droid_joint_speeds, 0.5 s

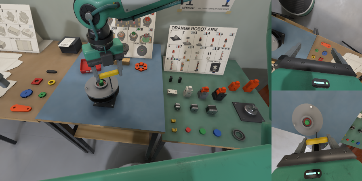R joints 127 11 -109 105 -57 72 67, 460 43 192, 1 0 -100, 27 -96 0, 71. L joints 108 77 -79 120 108 -112 47, 421 400 235, 0 0 -100, 0 100 0, 110. Torso joints 505. Base. Camera 130 -8 491, 63 -9 -77, -14 -99 0

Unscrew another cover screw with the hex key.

[0.35, -0.16, -0.36, 0.02, 0.36, -0.31, 1.92, 0.44, 0.00, 0.00, 0.00, 0.00, 0.00, 0.00, 0.00, 0.00, 0.001, 0.000, 0.000, 0.000]
